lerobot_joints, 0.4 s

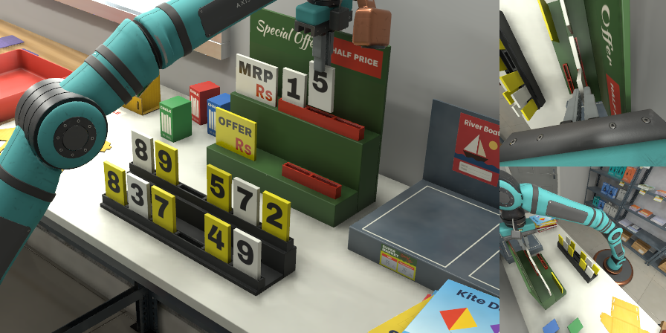R joints 23 32 39 1 107 75, 859 -341 276, 3 0 -100, 99 -14 3, 7. Camera -415 -1052 844, 73 50 -48, 57 -82 1
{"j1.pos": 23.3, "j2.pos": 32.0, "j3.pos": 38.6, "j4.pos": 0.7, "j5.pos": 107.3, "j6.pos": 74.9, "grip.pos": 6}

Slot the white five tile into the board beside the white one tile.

{"j1.pos": 23.3, "j2.pos": 30.9, "j3.pos": 41.1, "j4.pos": 0.4, "j5.pos": 105.2, "j6.pos": 74.8, "grip.pos": 0}
